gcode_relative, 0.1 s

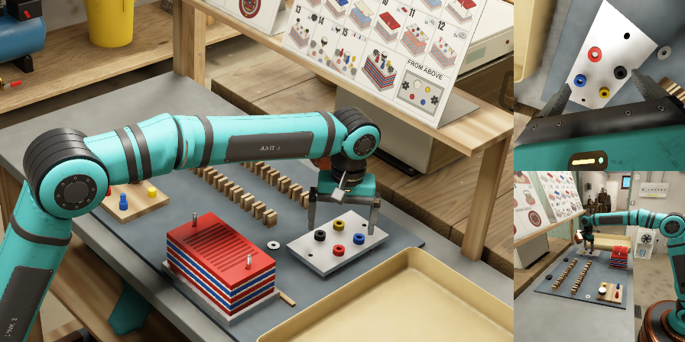R 807 -269 75, 1 0 -100, -65 76 -1, 110. Base. Camera -331 -1087 1146, 60 56 -56, 71 -71 5

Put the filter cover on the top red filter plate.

G4 P0
